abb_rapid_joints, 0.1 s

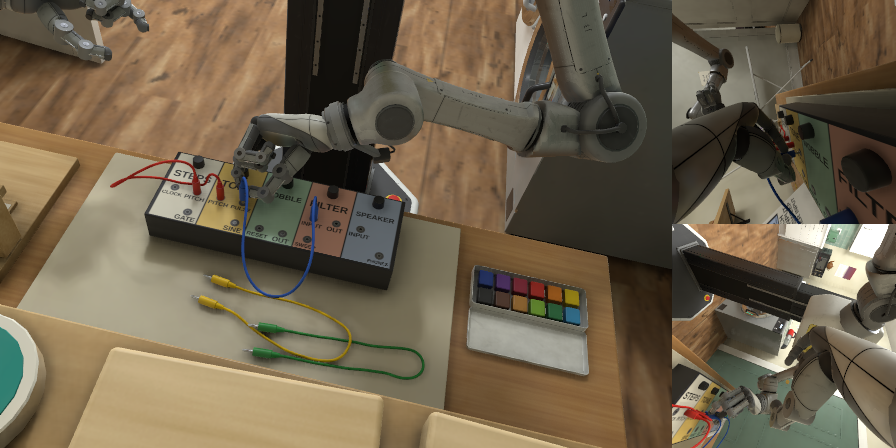R joints 7 65 1 125 145 -86 -145, 381 -231 972, 24 90 -35, -97 26 1, 39, tips 13 13 128, 16 89 130, 6 47 80, -11 44 72. L joints 27 39 -62 132 29 -38 -55, 479 -40 837, 73 -43 -53, 51 86 0, 0, tips 18 -41 123, 20 -60 124, 7 -49 68, -11 -46 61. Torso joints 677. Base. Camera 1006 137 1466, -62 -5 -78, -20 98 10
T_ROB_R: MoveAbsJ [6.7,65.4,1.4,124.9,144.8,-85.8,-144.5], vmax, fine, tool0;
T_ROB_R: g_MoveTo 38.7;
T_ROB_R: Set_thumb [12.9,12.7,128.5];
T_ROB_R: Set_index [16.1,88.6,129.8];
T_ROB_R: Set_middle [6.5,46.6,80.3];
T_ROB_R: Set_ring [-11.1,43.8,71.6];
T_ROB_L: MoveAbsJ [26.5,39.1,-61.7,131.8,28.9,-38.4,-55.0], vmax, fine, tool0;
T_ROB_L: g_MoveTo 0.0;
T_ROB_L: Set_thumb [18.0,-40.8,122.6];
T_ROB_L: Set_index [19.7,-60.2,124.2];
T_ROB_L: Set_middle [6.9,-48.7,68.0];
T_ROB_L: Set_ring [-10.8,-46.4,60.6];
Set_torso [677.0];
Set_base [0.0,0.0,0.0];

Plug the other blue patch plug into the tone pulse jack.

T_ROB_R: MoveAbsJ [6.8,65.4,1.4,124.8,144.8,-85.8,-144.5], vmax, fine, tool0;
T_ROB_L: MoveAbsJ [26.0,39.0,-62.1,130.7,28.6,-37.5,-55.6], vmax, fine, tool0;
T_ROB_L: Set_thumb [21.0,-67.7,108.6];
T_ROB_L: Set_index [24.6,-34.8,106.8];
T_ROB_L: Set_middle [6.9,-48.7,68.2];
T_ROB_L: Set_ring [-10.8,-46.9,60.1];
